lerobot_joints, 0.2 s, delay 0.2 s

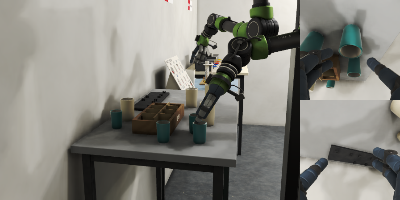R joints 64 -17 121 14 -62 -162, 303 -498 193, 39 15 -91, -27 96 4, 77, tips 0 -48 146, 12 47 147, -12 46 147. L joints 0 -35 113 -44 -50 -73, 348 260 90, 47 -13 -87, 25 97 0, 58, tips 0 38 145, 12 -37 146, -12 -37 147. Torso joints 832. Base. Camera 452 1235 355, 6 -98 -21, -100 -5 -2
{"right_j1.pos": 64.5, "right_j2.pos": -16.9, "right_j3.pos": 120.7, "right_j4.pos": 13.8, "right_j5.pos": -62.0, "right_j6.pos": -162.3, "right_grip.pos": 61, "right_thumb_x.pos": 0.0, "right_thumb_y.pos": -47.6, "right_thumb_z.pos": 145.6, "right_index_x.pos": 11.5, "right_index_y.pos": 46.9, "right_index_z.pos": 147.0, "right_middle_x.pos": -11.5, "right_middle_y.pos": 46.5, "right_middle_z.pos": 146.8, "left_j1.pos": -0.4, "left_j2.pos": -34.6, "left_j3.pos": 112.6, "left_j4.pos": -43.8, "left_j5.pos": -49.7, "left_j6.pos": -72.8, "left_grip.pos": 46, "left_thumb_x.pos": 0.0, "left_thumb_y.pos": 38.2, "left_thumb_z.pos": 145.2, "left_index_x.pos": 11.5, "left_index_y.pos": -36.8, "left_index_z.pos": 146.4, "left_middle_x.pos": -11.5, "left_middle_y.pos": -37.1, "left_middle_z.pos": 146.5, "t1.pos": 831.7, "forward.pos": 0.0, "left.pos": 0.0, "turn_left.pos": 0.0}

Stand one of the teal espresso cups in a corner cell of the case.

{"right_j1.pos": 64.5, "right_j2.pos": -16.9, "right_j3.pos": 120.7, "right_j4.pos": 13.9, "right_j5.pos": -62.0, "right_j6.pos": -162.3, "right_grip.pos": 62, "right_thumb_x.pos": 0.0, "right_thumb_y.pos": -47.9, "right_thumb_z.pos": 145.5, "right_index_x.pos": 11.5, "right_index_y.pos": 47.2, "right_index_z.pos": 147.0, "right_middle_x.pos": -11.5, "right_middle_y.pos": 46.5, "right_middle_z.pos": 146.6, "left_j1.pos": 0.1, "left_j2.pos": -33.2, "left_j3.pos": 107.1, "left_j4.pos": -46.3, "left_j5.pos": -46.4, "left_j6.pos": -69.3, "left_grip.pos": 35, "left_thumb_x.pos": 0.0, "left_thumb_y.pos": 30.8, "left_thumb_z.pos": 145.2, "left_index_x.pos": 11.5, "left_index_y.pos": -29.5, "left_index_z.pos": 146.5, "left_middle_x.pos": -11.5, "left_middle_y.pos": -29.8, "left_middle_z.pos": 146.6, "t1.pos": 831.8, "forward.pos": 0.0, "left.pos": -0.1, "turn_left.pos": 0.0}
